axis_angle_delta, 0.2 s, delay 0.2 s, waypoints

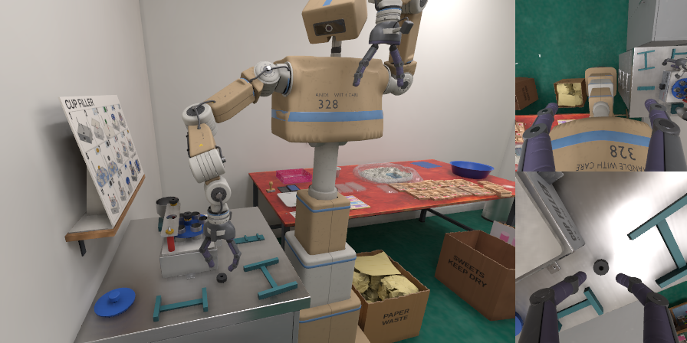R 312 -494 928, 0 0 -100, 51 86 0, 44, tips 0 -30 146, 0 30 146. L 284 -16 1440, 0 0 -100, 0 -100 0, 126, tips 0 75 146, 0 -74 147. Base. Camera 941 -549 1409, -92 24 -30, 25 97 0

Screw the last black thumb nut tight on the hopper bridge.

right position: 0.0 0.0 -2.6; rotation: -0.15 -0.37 -0.92 0.9; gripper: 4.3; thumb: 0.0 0.1 0.0; index: 0.0 0.0 0.0
left position: 0.0 0.0 0.0; rotation: -0.68 -0.70 0.23 0.1
base: -0.1 0.0 0.0
